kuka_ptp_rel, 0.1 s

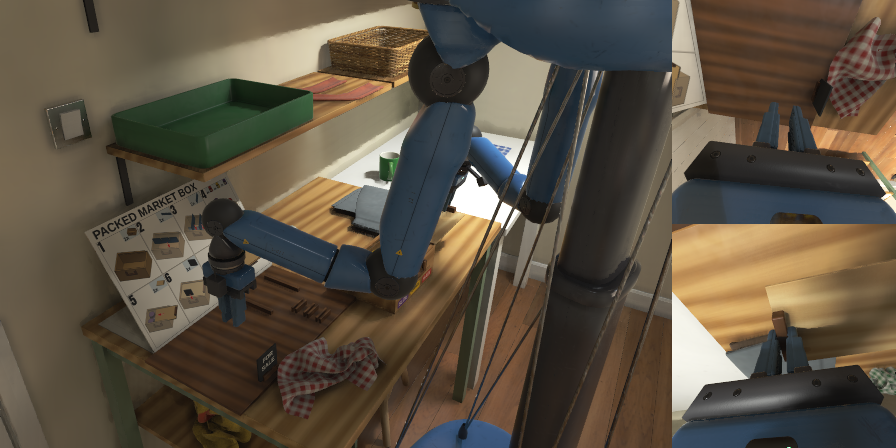R joints 23 -5 110 7 -96 -34, 422 -335 107, 20 4 -98, -21 98 0, 13. L joints 35 4 106 0 -110 70, 388 429 132, 0 0 -100, -97 -26 0, 18. Torso joints 757. Base. Camera -367 870 815, 63 -61 -48, -69 -72 0

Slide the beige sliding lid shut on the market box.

R: PTP_REL {A1 -0.20, A2 -0.06, A3 0.13, A4 -0.03, A5 -0.05, A6 0.20}
R: GRIP(0.2)
L: GRIP(27.9)
